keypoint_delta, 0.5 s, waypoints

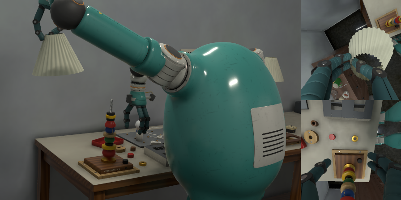R -31 445 1674, -1 100 0, 61 0 -79, 84, tips 0 -55 146, 12 46 147, -12 47 147. L -336 99 1445, -21 98 -3, 97 22 9, 0, tips 0 8 145, 12 -6 147, -12 -6 147. Base. Camera 601, 1 19 98, 100 -7 0

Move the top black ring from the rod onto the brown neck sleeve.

R470434494518500470483500528t500516500i500484500m500479500 L500500500t500493497i500506497m500506497 B500500500
